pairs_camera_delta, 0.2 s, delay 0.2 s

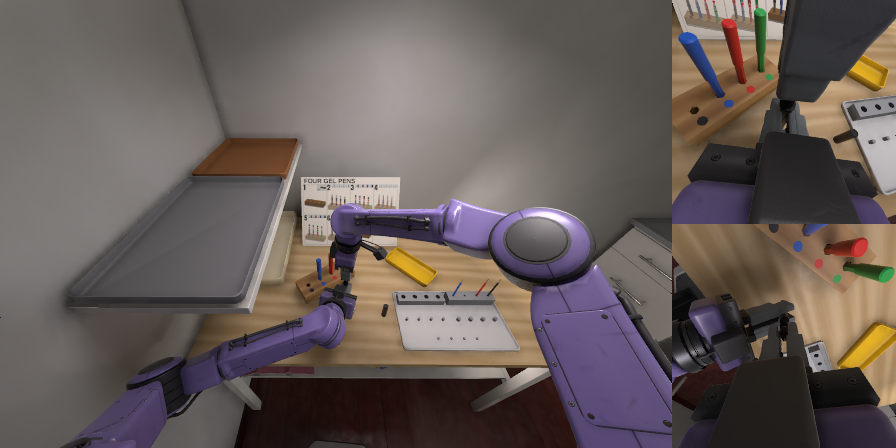R 31 149 667, 0 76 65, 24 -63 74, 12. L 31 204 716, 27 -16 95, 95 20 -24, 11. Base. Camera 1492, 0 -76 -65

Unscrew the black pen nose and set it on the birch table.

R: position x=+0 y=+1 z=+1 rotation rx=+0.0 ry=-45.8 rz=-39.4 grip=-12 | L: position x=+0 y=+0 z=+0 rotation rx=+0.0 ry=-0.1 rz=+0.2 grip=-11 | base forward=+0 left=+0 turn_left=+0.0
